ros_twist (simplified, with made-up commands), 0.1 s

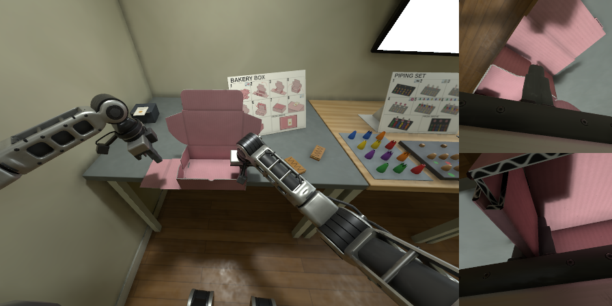R 540 -13 819, 43 3 -90, -7 100 0, 9. L 461 289 914, 14 -18 -97, 86 51 3, 0. Base. Camera 119 7 1299, 71 7 -70, 9 -100 0

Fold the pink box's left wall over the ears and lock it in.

right_twist: {linear: {x: 0.000, y: 0.000, z: 0.000}, angular: {x: 0.00, y: 0.00, z: 0.00}}
right_gripper: {position: 0.006}
left_twist: {linear: {x: -0.071, y: 0.142, z: -0.048}, angular: {x: -0.66, y: -0.07, z: 0.89}}
left_gripper: {position: 0.000}
cmd_vel: {linear: {x: 0.000, y: 0.000}, angular: {z: 0.00}}
